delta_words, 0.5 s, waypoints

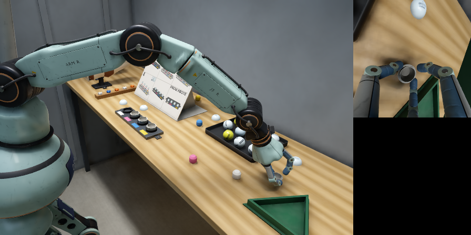R 330 550 677, 50 87 3, 48 -25 -84, 36, tips 0 -30 146, 17 10 143, -22 17 146. Base. Camera 585, 0 46 89, 100 0 0

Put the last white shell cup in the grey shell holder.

R left 45 up 51 away 51 tipaway 1 ccw 8 close 16t500508498i498499500m506489497 B500500500
